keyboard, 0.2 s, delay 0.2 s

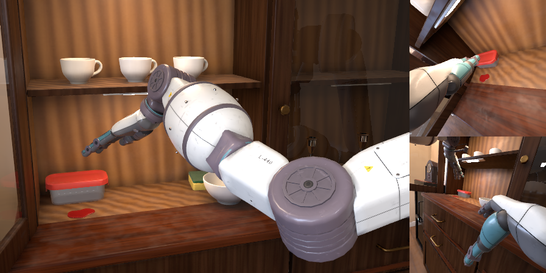R 249 478 992, -62 79 -1, -62 -47 63, 119, tips 21 -14 152, 30 130 154, 6 130 154. L -179 342 1012, -10 99 -5, 85 6 -52, 35, tips 73 -128 92, 38 -177 119, 6 -190 126. Camera 1418, 0 24 97, 100 -1 0

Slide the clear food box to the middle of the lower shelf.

L> a23 f23 w31 k1 j1
